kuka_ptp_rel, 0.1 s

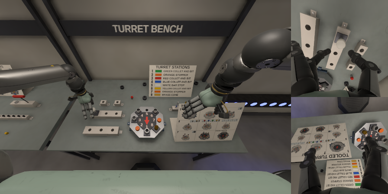R joints 141 56 -124 138 -77 25 77, 373 -263 355, 0 0 -100, 0 100 0, 126, tips 0 -75 145, 23 74 147, 0 74 147, -23 74 147. L joints 101 52 -125 86 -65 9 -43, 545 405 148, -2 0 -100, 97 23 -2, 46, tips 0 32 145, 23 -101 131, 0 -31 147, -23 -102 129. Torso joints 852. Base. Head 0 50. Camera 132 1 754, 64 0 -77, 0 -100 0

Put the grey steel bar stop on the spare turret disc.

R: PTP_REL {A1 -0.01, A2 0.05, A3 -0.01, A4 0.08, A5 0.01, A6 -0.06, A7 0.05}
L: PTP_REL {A1 -0.13, A2 0.08, A3 -0.07, A4 -0.02, A5 0.18, A6 -0.08, A7 -0.07}
L: GRIP(45.8)
